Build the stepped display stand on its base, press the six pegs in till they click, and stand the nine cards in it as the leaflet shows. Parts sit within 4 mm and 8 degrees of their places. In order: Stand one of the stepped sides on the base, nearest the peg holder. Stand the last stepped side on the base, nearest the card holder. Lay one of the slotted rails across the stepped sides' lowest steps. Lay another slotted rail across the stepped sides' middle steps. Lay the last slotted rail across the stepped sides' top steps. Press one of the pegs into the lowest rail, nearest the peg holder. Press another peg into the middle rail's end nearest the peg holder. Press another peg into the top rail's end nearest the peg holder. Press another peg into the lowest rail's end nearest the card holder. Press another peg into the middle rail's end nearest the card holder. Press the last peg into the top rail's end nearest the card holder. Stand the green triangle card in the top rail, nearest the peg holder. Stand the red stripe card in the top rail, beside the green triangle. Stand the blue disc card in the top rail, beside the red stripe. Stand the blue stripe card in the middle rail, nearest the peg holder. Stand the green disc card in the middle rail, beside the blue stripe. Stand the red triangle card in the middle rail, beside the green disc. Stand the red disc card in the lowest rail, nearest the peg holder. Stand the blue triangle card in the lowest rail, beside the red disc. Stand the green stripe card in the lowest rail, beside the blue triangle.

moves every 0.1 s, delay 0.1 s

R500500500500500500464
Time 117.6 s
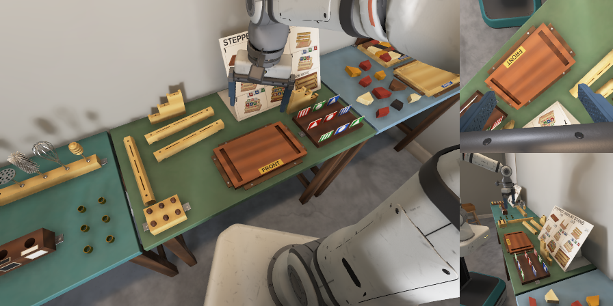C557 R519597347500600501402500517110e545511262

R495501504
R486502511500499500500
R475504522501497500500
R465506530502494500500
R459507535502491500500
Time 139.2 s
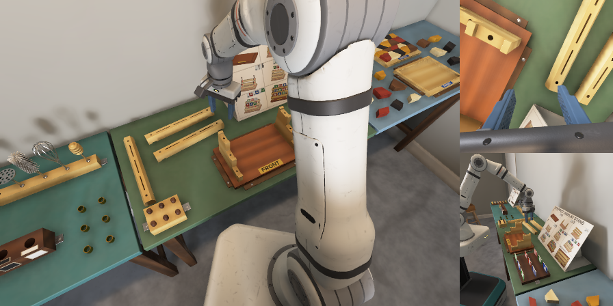C557 R493636378500600501415500553056e526526306

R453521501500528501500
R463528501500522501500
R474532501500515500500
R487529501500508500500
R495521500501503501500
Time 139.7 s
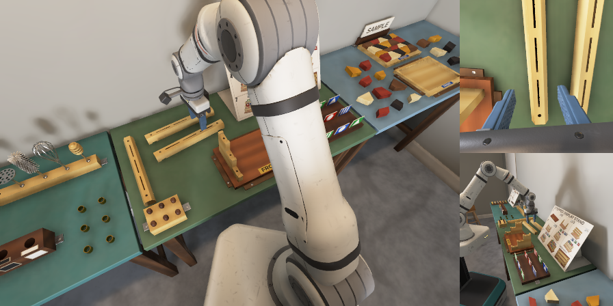C557 R474649378500600500442500581056e513535313

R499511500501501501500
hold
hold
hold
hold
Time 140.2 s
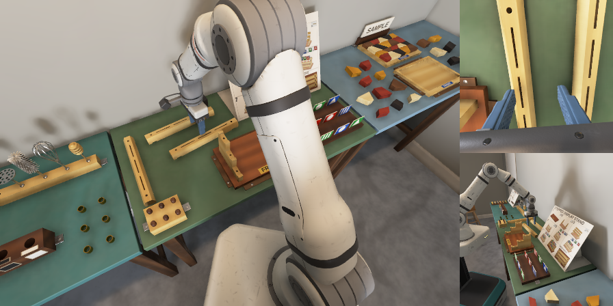C557 R473653378499600501443499582056e511537315

hold
R510499501
R520497502
R529496504
R532498505
R525504503500501500500
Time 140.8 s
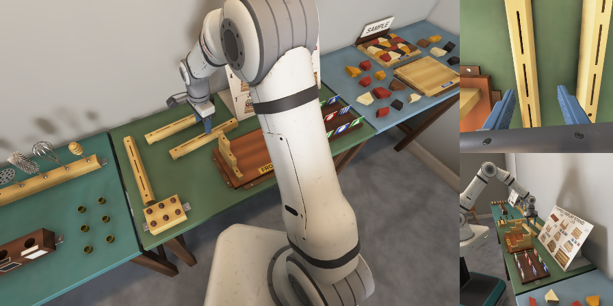C557 R480652379499600501443499582056e515536315

R515508501
R506507500
hold
hold
hold
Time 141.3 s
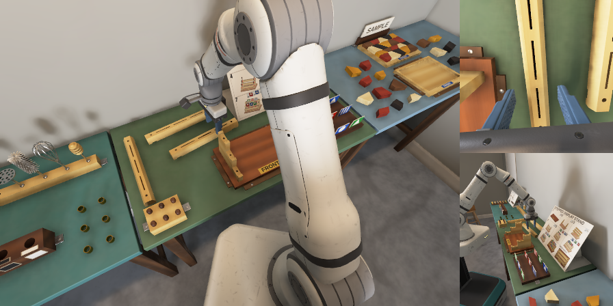C557 R487655380499600501444499583056e518535316

R499508500
R499517500
R500523500
R500522500
R500518500
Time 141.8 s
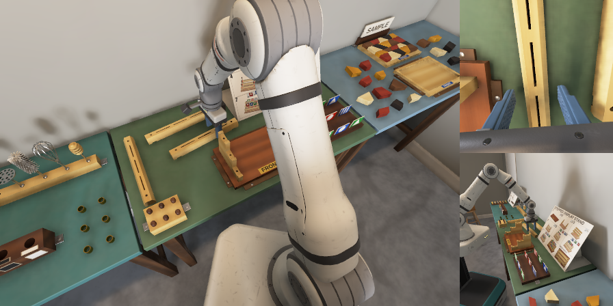C557 R487662380499600501444499583056e517538319

R500513500
hold
hold
hold
R500500500500500500460
R500500500500500500460
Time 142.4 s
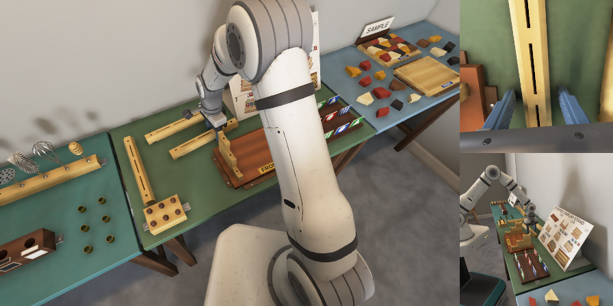C557 R487666380499600501444499583056e516541322

R500500500500500500460
R500500500500500500460
R500500500500500500463
hold
hold
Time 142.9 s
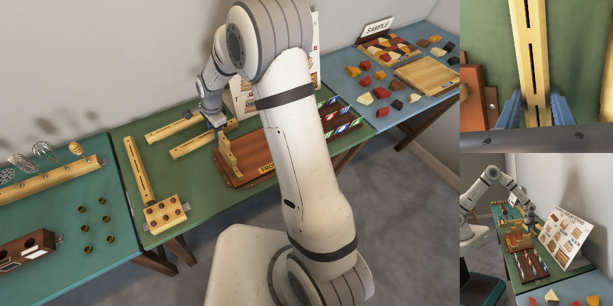C557 R487666380499600501444499583035e516541322

hold
R500489500
R500476500
R502459498
R506449496500501500500
R512444494500502500500
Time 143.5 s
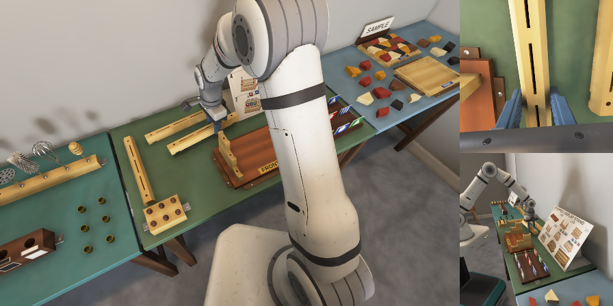C557 R488655380499600501444499583035e518536317

R519446491499503500500
R529453486
R537461481500502500500
R545474477500502500500
R550486475499503500500
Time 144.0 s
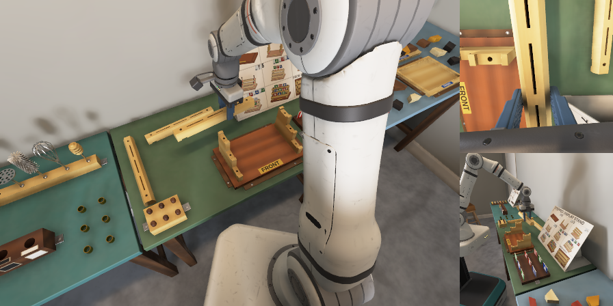C557 R499632374499600501447498585035e529523301

R553495475499503499500
R554499474
R553504473500502499500
R552511474500503500500
R548523477
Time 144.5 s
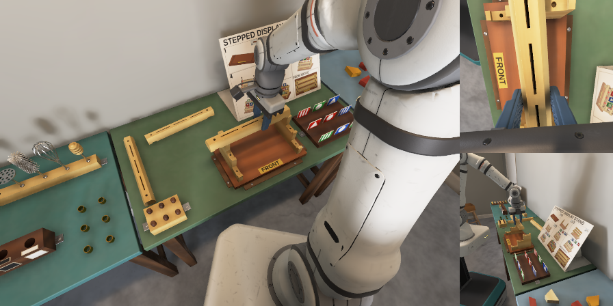C557 R529630360500600501451499587035e540516287

R541534481499502500500
R528541487
R516542492500501499500
R507534496
R502524498
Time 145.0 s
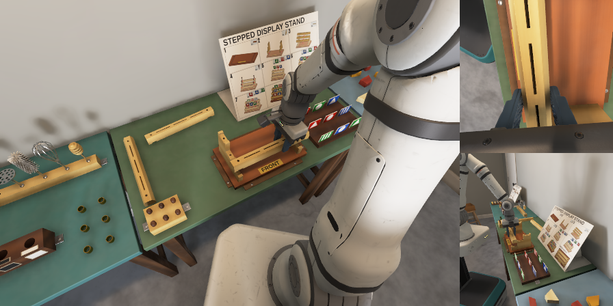C557 R544646353500600501453499588035e545517292

R500512500
hold
hold
hold
R499500500
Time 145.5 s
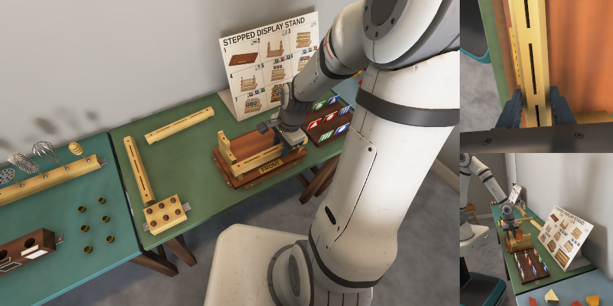C557 R544652353500600501453499588035e545519297

R498501501500501500500
R497503502
R497503503
R497504503
R498504502
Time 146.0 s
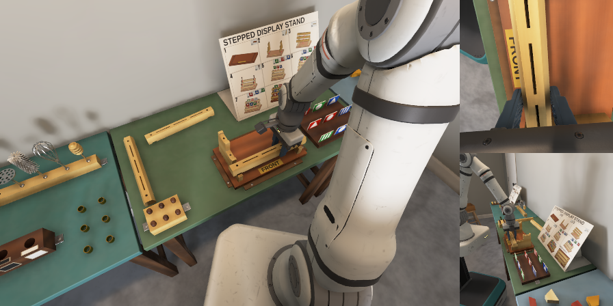C557 R543653354500600501454499589035e545520298

R499505501
R500504500
R500503500
R501503500
hold
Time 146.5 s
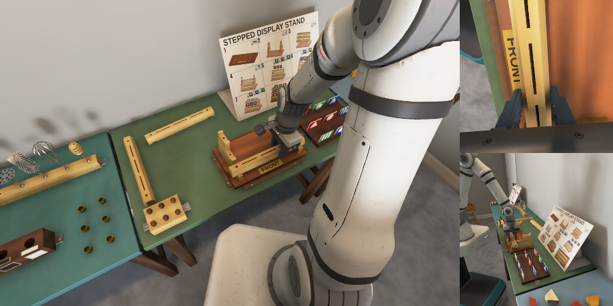C557 R543656354500600501454499589035e545521300

hold
hold
R500500499
R500502500
R500503500
R500502500500500500500
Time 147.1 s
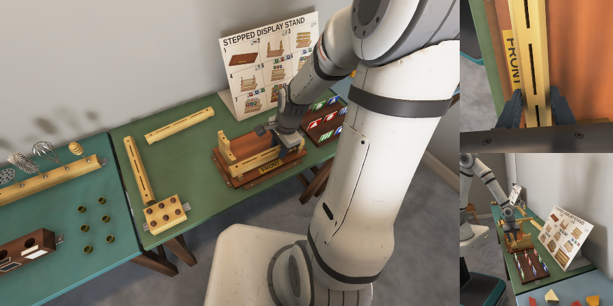C557 R543656354500600501454499589035e545521301

R500502500
hold
hold
R500500500
R500498500
R500497500
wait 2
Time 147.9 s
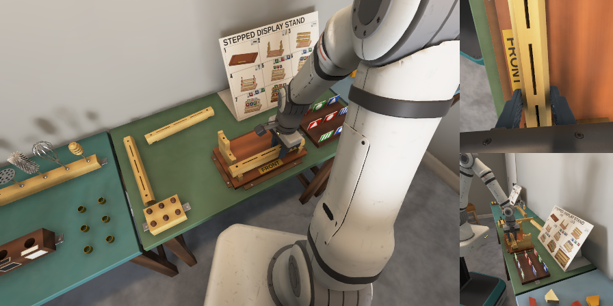C557 R543656354500600501454499589035e545521301

hold
hold
R500498500500500499500
R500498501500500498500
R500500501
hold
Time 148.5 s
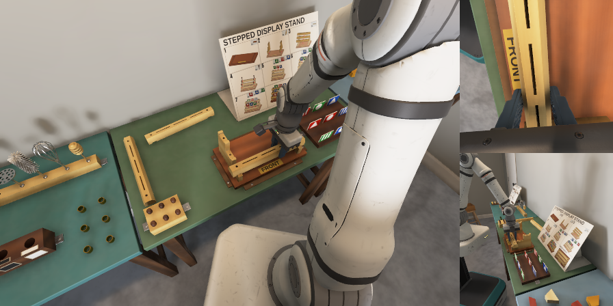C557 R543655354501600501454500589035e545521300

R500502500
hold
R500501499
hold
hold
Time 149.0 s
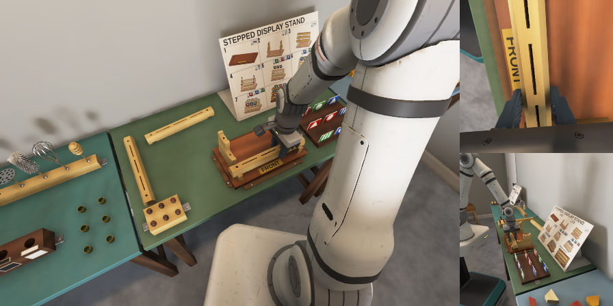C557 R543656354502600501454500589035e544521301

hold
R500501500
R500502500500500500512
hold
hold
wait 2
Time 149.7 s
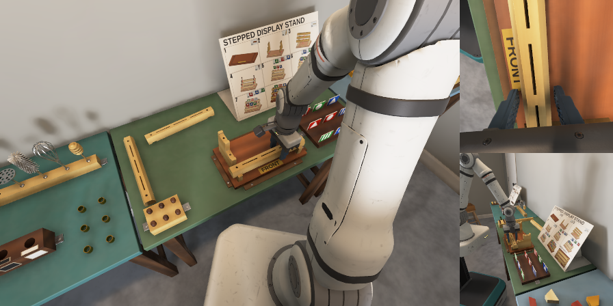C557 R543657354502600501454500589046e544521301

hold
R500489500
R498478501
R485472507
R471474515500499500509
R458482523
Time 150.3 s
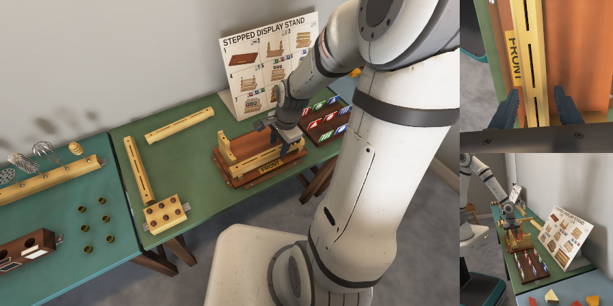C557 R541650355501600501454500589047e544519296

R452491526500499500500
R448497528500498501500
R448500528500498501500
R448500528500498501500
R448501528500498501500
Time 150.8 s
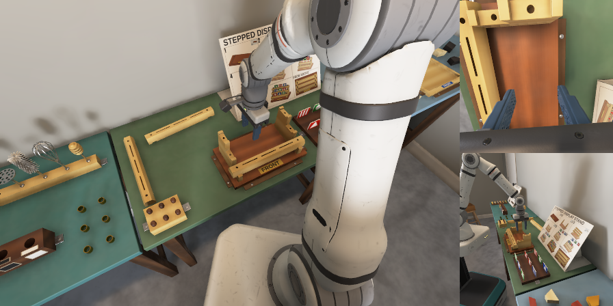C557 R517645367501600501451500587056e534522302

R448501528500498501500
R448501528500498501500
R448500528500498501500
R448501528500498501500
R448503527501498501500
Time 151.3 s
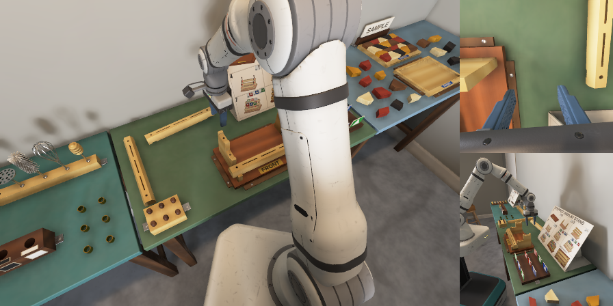C557 R490645381501600500448500586056e521532313

R449506527501498501500
R455510524
R463514520
R477517513
R489516506
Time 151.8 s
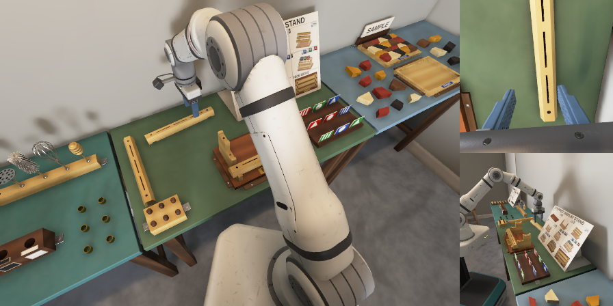C557 R466649394500600501446500584056e507546323

R497510502
hold
hold
hold
R501509500
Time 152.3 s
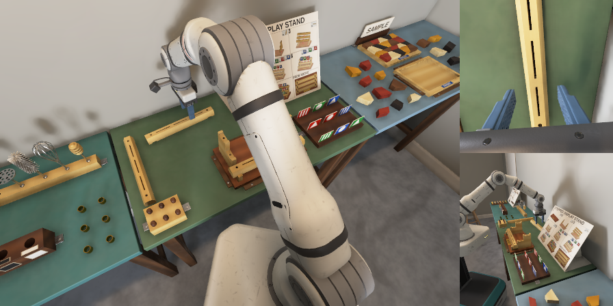C557 R463653396500600501446499584056e505550325

R500519500
R500526500
R500525500
R500520500
R500514500
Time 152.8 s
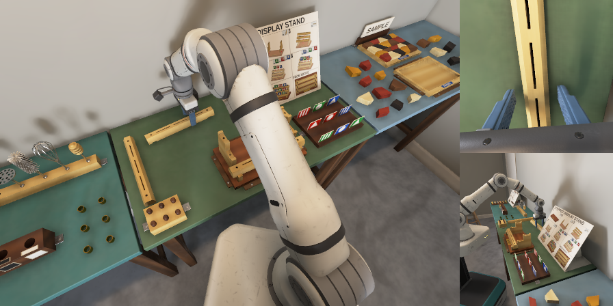C557 R463663396500600501446499584056e504554328

R500507500
hold
hold
R500500500500500500460
R500500500500500500460
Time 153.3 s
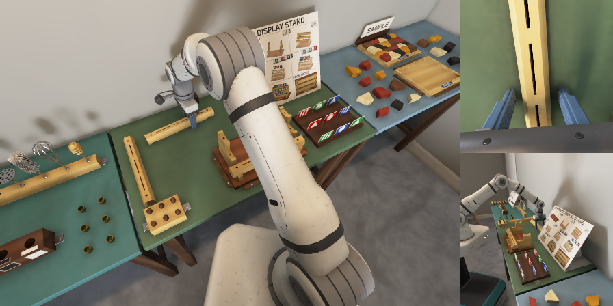C557 R463666396500600501446499584056e503556329

R500500500500500500460
R500499500500500500460
R500499500500500500465
hold
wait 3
R500489500
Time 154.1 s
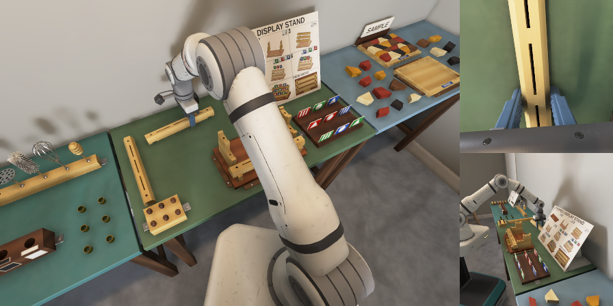C557 R463666396500600501446499584035e503556329

R500476500
R502460499
R504450498
R509444496500501500500
R513443494
